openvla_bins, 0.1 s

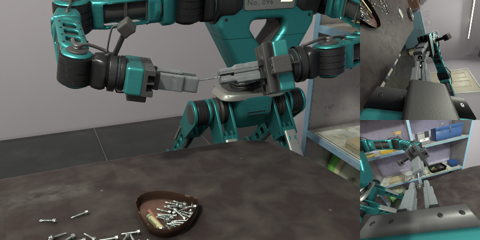R 18 -71 787, 97 10 23, 18 37 -91, 20. L 86 -83 796, -98 17 -12, -18 -98 3, 5. Camera 404, -1 -93 -38

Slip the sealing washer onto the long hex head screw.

127 128 128 125 122 142 54 128 128 128 128 128 128 0
